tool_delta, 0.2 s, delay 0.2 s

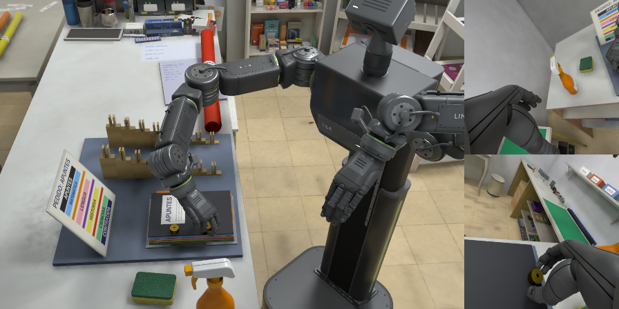R -55 926 790, 3 100 3, 76 0 -65, 27, tips 12 19 105, 20 59 106, 5 59 105, -9 34 52, -18 33 47. L 224 684 648, 0 100 0, 75 0 66, 81, tips 13 10 103, 18 -89 104, 3 -90 105, -11 -90 102, -24 -88 86. Base. Camera 990, 1 66 75, 100 -1 0

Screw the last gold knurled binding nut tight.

R502500502500495521488t500506500i500494500m500495500r500499504l501500503 L500500500 B500500500
